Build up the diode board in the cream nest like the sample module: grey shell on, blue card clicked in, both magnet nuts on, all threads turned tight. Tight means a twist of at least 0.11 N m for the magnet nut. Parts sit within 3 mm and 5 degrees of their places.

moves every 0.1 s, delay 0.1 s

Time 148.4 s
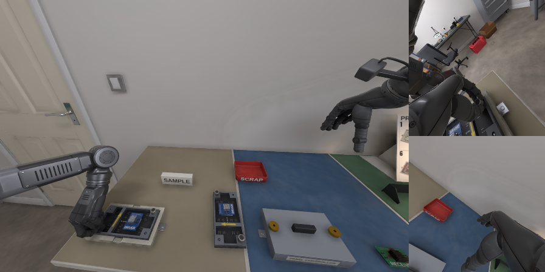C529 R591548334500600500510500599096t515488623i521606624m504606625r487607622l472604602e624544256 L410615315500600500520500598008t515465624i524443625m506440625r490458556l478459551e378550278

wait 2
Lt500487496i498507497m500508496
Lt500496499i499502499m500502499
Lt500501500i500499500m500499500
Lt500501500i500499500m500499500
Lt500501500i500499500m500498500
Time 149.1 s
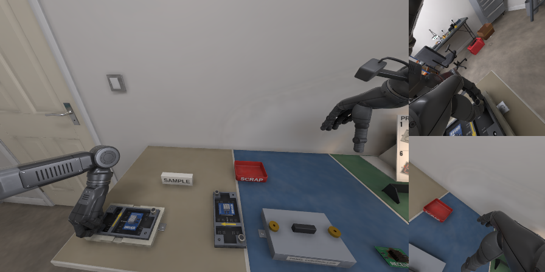C529 R591548334500600500510500599096t515488623i521606624m504606625r487607622l472604602e624544256 L410615315500600500522500598012t515467625i524442626m506439626r490458556l478459551e378550278

L500499499500498501500t500502500i500498500m500498500
L500499499500488501500t500505500i500493500m500495500r500501502l500501501
L500499499500477500500r500500504l500501503e497500496
L500499499501470499500t500502500i499496500m500499500r500501503
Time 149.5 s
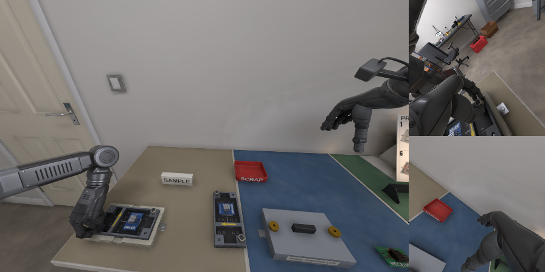C529 R591548334500600500510500599096t515488623i521606624m504606625r487607622l472604602e624544256 L410615315499600500512500599020t515471625i524437626m506435626r490459557l478459552e378550278

L500499499501471500500r500501506l501501505
L500500499500481500500
Lr500501504l500500503
Lr500500502l500500502
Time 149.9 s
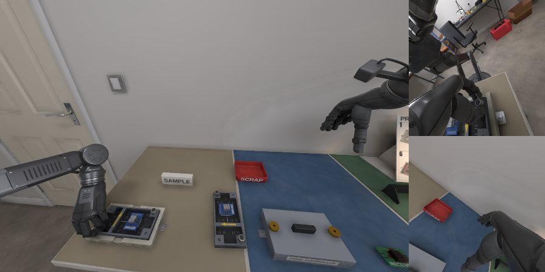C529 R591548334500600500510500599096t515488623i521606624m504606625r487607622l472604602e624544256 L411615315500600500479500598022t515472625i524435626m506435626r490460564l479461557e375551275

Lr500500502l500500502
hold
L500498498t500494500i500506500m500506500
L501497497
L501497497t500494500i500506500m500506500
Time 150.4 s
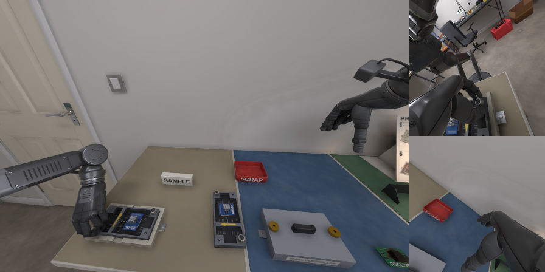C529 R591548334500600500510500599096t515488623i521606624m504606625r487607622l472604602e624544256 L411615315500600500479500598019t515471625i524436626m506436626r490460566l478460559e375551274

Lt500499499i500507499m500506499
L500499498t500499499i500507499m500501499
Lt501492498i500503499m500503498
Lt502480495i499505498m499507497r500500498l501500498
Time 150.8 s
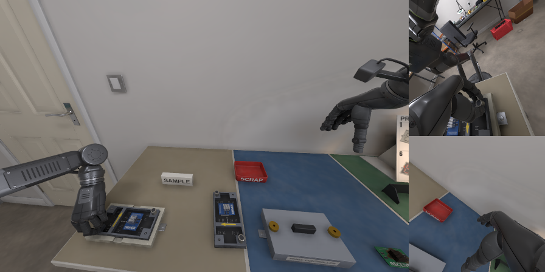C529 R591548334500600500510500599096t515488623i521606624m504606625r487607622l472604602e624544256 L411615314500600500479500598012t515470625i524443626m506442626r490460566l478460559e375551274

Lt503475492i498507497m499509496r500500497
Li498509497m499510496l501500497
Lt503475490i497511496m500511495r500500497
Lt503473489i497512495m500512494r500500497l500500498
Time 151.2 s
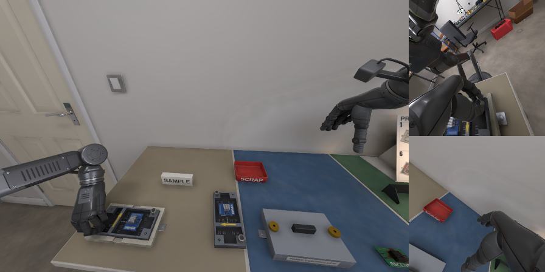C529 R591548334500600500510500599096t515488623i521606624m504606625r487607622l472604602e624544256 L411615314500600500479500598009t515467625i524443626m506442625r490460563l479460557e375551274

Lt503472488r500500497l500500498
L501499498500504500500r500500497l500500498
L500499498500511500500l500499498
L500499498500517500500i497513495r500499497l500499498
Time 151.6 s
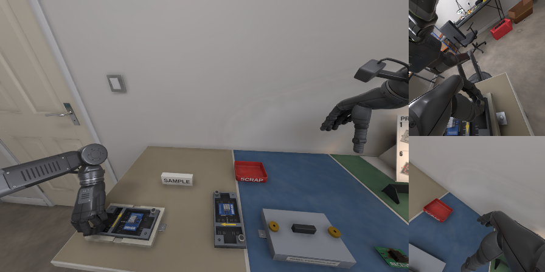C529 R591548334500600500510500599096t515488623i521606624m504606625r487607622l472604602e624544256 L411614314500600500481500598008t515466625i524443625m506443625r490460560l479460554e375551274

L500499498500519500500e505494506
L500499498500519500500
L499499498500519500500t500472488i498514494r499499499l500499499
L499499498499519500500
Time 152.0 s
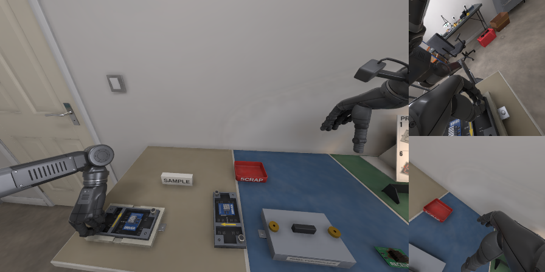C529 R591548334500600500510500599096t515488623i521606624m504606625r487607622l472604602e624544256 L411614314500600501505499600008t518466625i523442626m506443625r490459557l478459552e377550276

L498499498499519501500
L498499498500519501500t498472489i497513495r500499499l500500499
L498499498500519500500
L498499499500519500500t497472488i497512495r500498499
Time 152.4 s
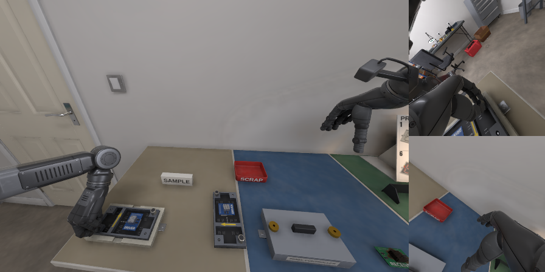C529 R591548334500600500510500599096t515488623i521606624m504606625r487607622l472604602e624544256 L410614314500600500530500595008t518466625i524444625m506444625r490458557l478458551e378549278

L498499499500519501500
L498499499500515501500
L498499499500508500500
L498499499500503500500t495472488m500510495
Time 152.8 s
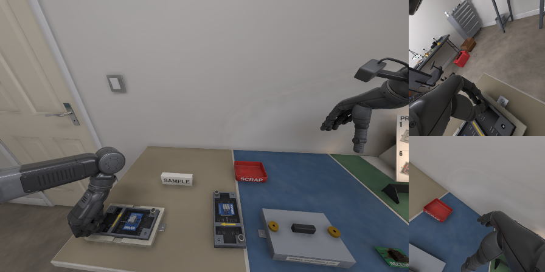C529 R591548334500600500510500599096t515488623i521606624m504606625r487607622l472604602e624544256 L410614314500600500552500585008t519466625i524443625m506444625r490457556l478458551e378549278

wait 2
L499499499500500500500
hold
Lt494472488
hold
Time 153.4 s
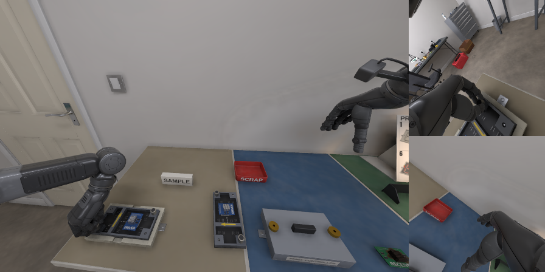C529 R591548334500600500510500599096t515488623i521606624m504606625r487607622l472604602e624544256 L411614314501600500554500584008t518466625i524443625m506444625r490457556l478458551e378549278

Lt495483494i498508497m500506497
L498499499500500501500t499497499i500501499m500501499
L497499499t500501500i500499500m500499500
Lt500501500i500499500m500498500
Lt500501500i500498500m500498500
Lt500501499i500497500m500498500
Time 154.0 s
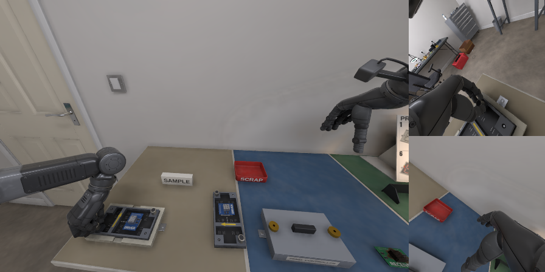C529 R591548334500600500510500599096t515488623i521606624m504606625r487607622l472604602e624544256 L410614314500600500554500584012t518469625i525442625m506442625r490457556l478458551e378549279

Lt500504499i500494500m500494500r500502502l500501502
Lt498503499r500501504l500501503
L500499499500496500500t498501500i499496500r500502507l501503504
L500499499500486500500t498499500l501501505
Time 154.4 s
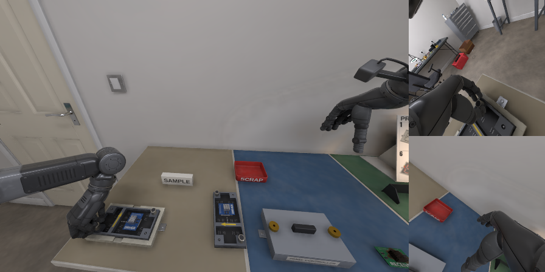C529 R591548334500600500510500599096t515488623i521606624m504606625r487607622l472604602e624544256 L410614314500600500554500584021t518472624i525437625m506436625r490458558l478459552e378549278

L500499499500474500500r500500504
L500499499500464500500t499499500r500500502l501500503
L500499499500460500500r500500502l500500502e495503494
L500499499500464500500l500500502
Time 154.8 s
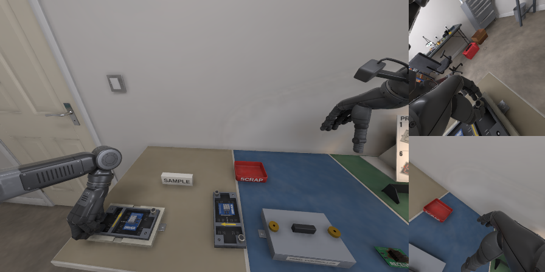C529 R591548334500600500510500599096t515488623i521606624m504606625r487607622l472604602e624544256 L410614314499600500525500597021t516472624i524435625m506435625r490459564l479461557e378551278

L500499499501473500500
L500499499501486500500r500501501
hold
hold
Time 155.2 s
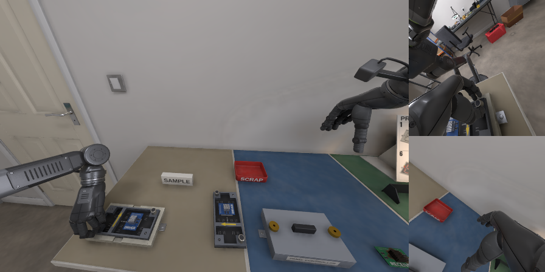C529 R591548334500600500510500599096t515488623i521606624m504606625r487607622l472604602e624544256 L410614314499600500486500599021t515471624i524435625m506435625r490459565l478461559e375552275

hold
hold
L502499498t500496500i500504500m500504500
L503499498500500499500t500495500m500505500
Lt500495500i500505500m500505500
